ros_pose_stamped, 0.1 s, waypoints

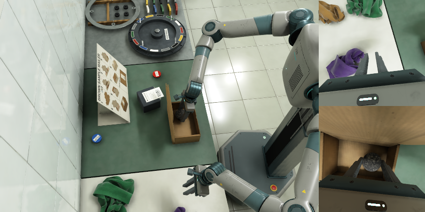R 611 -38 873, 20 3 -98, 15 -99 0, 70. L 602 436 966, 41 1 -91, 3 -100 0, 26. Base. Camera 716 864 2399, 1 -53 -85, -100 -2 0
right_pose: {position: {x: 0.6106, y: -0.0380, z: 0.8730}, orientation: {x: -0.992, y: -0.073, z: -0.102, w: 0.008}}
right_gripper: {position: 0.0702}
left_pose: {position: {x: 0.6024, y: 0.4358, z: 0.9662}, orientation: {x: -0.978, y: -0.016, z: -0.209, w: 0.002}}
left_gripper: {position: 0.0264}
base: {forward: 0.0000, left: 0.0000, turn_left: 0.000}

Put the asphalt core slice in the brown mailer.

right_pose: {position: {x: 0.6101, y: -0.0383, z: 0.8411}, orientation: {x: -0.992, y: -0.070, z: -0.102, w: 0.004}}
right_gripper: {position: 0.0602}
left_pose: {position: {x: 0.6014, y: 0.4361, z: 0.9664}, orientation: {x: -0.978, y: -0.019, z: -0.206, w: 0.002}}
base: {forward: 0.0006, left: 0.0001, turn_left: 0.000}
